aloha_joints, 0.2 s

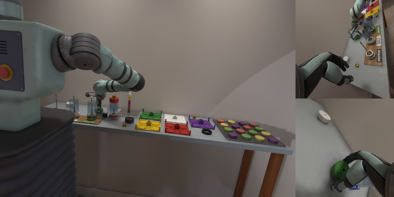R joints 57 42 -72 95 51 -64 74, 514 -97 872, 0 -1 -100, 94 34 0, 68, tips 12 -1 104, 20 79 106, 5 80 105. L joints 76 101 -84 137 88 -40 31, 369 257 1047, 0 0 -100, -77 64 0, 23, tips 13 -22 105, 20 -57 106, 5 -57 106. Torso joints 318. Base. Camera -522 -515 1244, 97 9 -24, 11 -99 8
[1.321, 1.757, -1.463, 2.385, 1.539, -0.699, 0.544, 0.29, 0.013, -0.022, 0.105, 0.020, -0.057, 0.106, 0.005, -0.057, 0.106, 0.992, 0.738, -1.249, 1.659, 0.898, -1.110, 1.296, 0.85, 0.012, -0.001, 0.104, 0.020, 0.079, 0.106, 0.005, 0.080, 0.105, 0.318, 0.000, 0.000, 0.000]

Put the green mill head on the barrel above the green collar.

[1.321, 1.757, -1.464, 2.385, 1.539, -0.698, 0.544, 0.29, 0.013, -0.022, 0.105, 0.020, -0.058, 0.106, 0.005, -0.057, 0.106, 0.989, 0.737, -1.249, 1.659, 0.891, -1.108, 1.296, 0.81, 0.012, 0.002, 0.104, 0.020, 0.078, 0.106, 0.005, 0.077, 0.105, 0.318, 0.000, 0.000, 0.000]
